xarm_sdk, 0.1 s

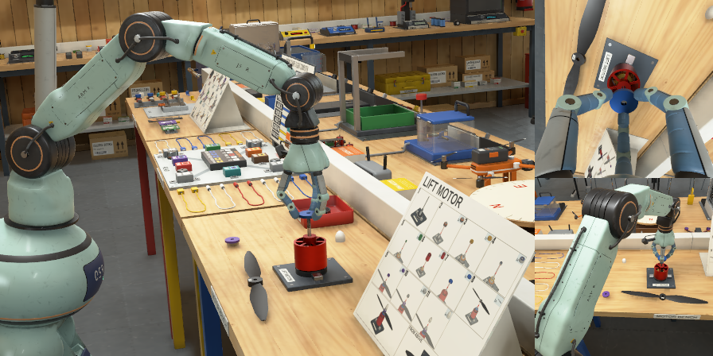R 577 -146 145, 0 0 -100, 99 12 0, 35, tips 0 -27 146, 22 12 146, -22 12 146. Base. Camera 602 -1868 662, -6 97 -25, 100 5 -6
arm.set_servo_cartesian([576.7, -145.5, 145.0, -179.9, -0.1, 96.9])
arm.set_gripper_position(211)
arm.move_thumb(0.0, -26.7, 146.4)
arm.move_index(22.1, 12.2, 146.2)
arm.move_middle(-22.0, 12.0, 146.0)
base.move(0.0, 0.0, 0.0)

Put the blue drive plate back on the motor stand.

arm.set_servo_cartesian([576.5, -146.5, 137.0, -179.9, -0.1, 96.9])
arm.set_gripper_position(122)
arm.move_thumb(0.0, -20.0, 143.2)
arm.move_index(12.9, 7.3, 142.4)
arm.move_middle(-12.9, 7.2, 142.2)
